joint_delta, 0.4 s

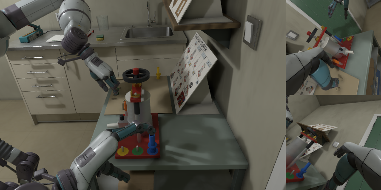R joints 91 74 -74 100 30 17 44, 817 -342 1013, 66 46 -59, 42 42 81, 119, tips 21 -14 152, 30 130 154, 6 130 154. L joints 146 40 -122 126 52 -54 59, 677 64 980, 21 22 -95, -79 61 -3, 25, tips 21 -26 153, 22 -89 155, 9 -54 93. Torso joints 407. Base. Camera 875 -734 1419, -6 86 -51, 100 4 -6

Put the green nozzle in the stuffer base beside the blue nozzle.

R500500500500500499500500t500500500i500500500m500500500 L495654502520548541324500t500500500i500500500m500500500 B500500500
